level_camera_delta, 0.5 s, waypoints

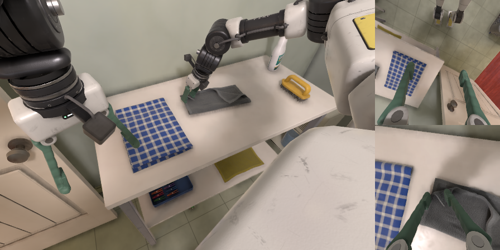R 5 534 663, -28 91 29, 70 -1 71, 37. L -165 301 182, 0 100 0, -73 0 -68, 124. Camera 1418, 0 74 67, 100 0 0

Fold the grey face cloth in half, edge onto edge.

R509468507500512500513 L500500500
